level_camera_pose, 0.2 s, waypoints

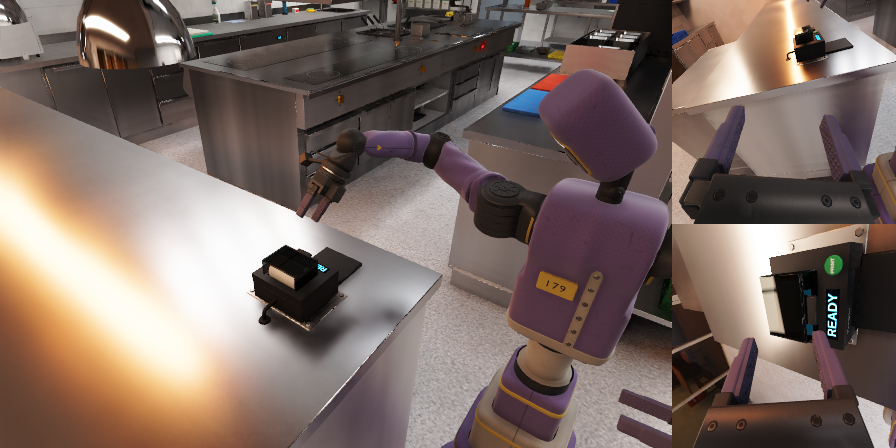R -59 479 800, -52 79 -32, 50 58 64, 49. L 361 473 315, -80 7 59, 57 38 73, 68. Camera 679, 0 53 85, 100 0 0
R485620450448579468550558564049 L590618329420507559557538573068

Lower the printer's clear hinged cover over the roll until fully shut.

R488615453448579467550559564068
